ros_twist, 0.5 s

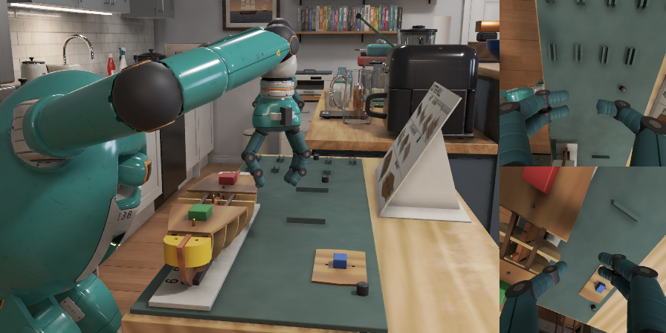R 487 -160 137, 0 0 -100, 84 55 0, 45, tips 0 -32 145, 12 31 147, -12 30 146. L 434 345 165, 0 -1 -100, 100 0 0, 35, tips 0 27 129, 12 -26 131, -12 -25 131. Base. Camera 597 -1119 384, -16 96 -23, 99 16 0

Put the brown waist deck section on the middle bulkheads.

right_twist: {linear: {x: 0.165, y: -0.124, z: -0.090}, angular: {x: 0.01, y: 0.02, z: 0.94}}
right_gripper: {position: 0.047}
right_thumb: {thumb_x: 0.000, thumb_y: -0.003, thumb_z: 0.000}
right_index: {index_x: 0.000, index_y: 0.003, index_z: 0.000}
right_middle: {middle_x: 0.000, middle_y: 0.002, middle_z: 0.000}
left_twist: {linear: {x: 0.000, y: 0.000, z: 0.000}, angular: {x: 0.00, y: 0.00, z: 0.00}}
left_gripper: {position: 0.035}
left_thumb: {thumb_x: 0.000, thumb_y: 0.000, thumb_z: 0.000}
left_index: {index_x: 0.000, index_y: 0.000, index_z: 0.000}
left_middle: {middle_x: 0.000, middle_y: 0.000, middle_z: 0.000}
cmd_vel: {linear: {x: 0.000, y: 0.000}, angular: {z: 0.000}}
